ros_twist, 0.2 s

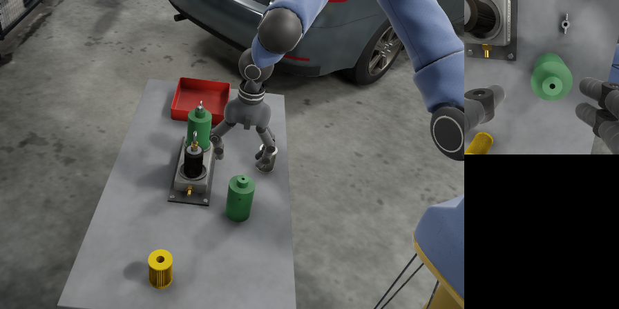R 507 -492 207, 2 -1 -100, -90 43 -2, 79, tips 0 -52 177, 15 50 178, -15 50 178. Base. Camera 926 240 928, -36 -67 -65, -91 39 10

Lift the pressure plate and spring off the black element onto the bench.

twist: {linear: {x: 0.089, y: -0.160, z: 0.146}, angular: {x: 0.00, y: 0.00, z: 0.00}}
gripper: {position: 0.080}
thumb: {thumb_x: 0.000, thumb_y: 0.000, thumb_z: 0.000}
index: {index_x: 0.000, index_y: 0.000, index_z: 0.000}
middle: {middle_x: 0.000, middle_y: 0.000, middle_z: 0.000}
cmd_vel: {linear: {x: 0.000, y: 0.000}, angular: {z: 0.00}}
